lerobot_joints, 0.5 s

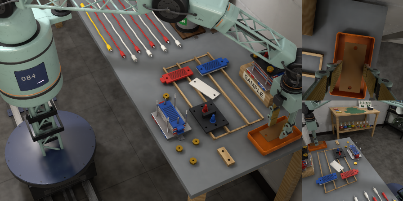R joints -46 77 41 0 62 -45, 776 784 71, 0 0 -100, 100 2 0, 56. Torso joints 233. Base. Camera 1487 -120 1428, -59 29 -75, 45 89 -1
{"j1.pos": -46.4, "j2.pos": 76.8, "j3.pos": 40.6, "j4.pos": 0.0, "j5.pos": 62.4, "j6.pos": -44.7, "grip.pos": 32, "t1.pos": 233.0, "forward.pos": 0.0, "left.pos": 0.0, "turn_left.pos": 0.0}

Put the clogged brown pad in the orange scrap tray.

{"j1.pos": -46.4, "j2.pos": 78.4, "j3.pos": 41.5, "j4.pos": 0.0, "j5.pos": 59.9, "j6.pos": -44.3, "grip.pos": 31, "t1.pos": 233.0, "forward.pos": 0.0, "left.pos": 0.0, "turn_left.pos": 0.0}
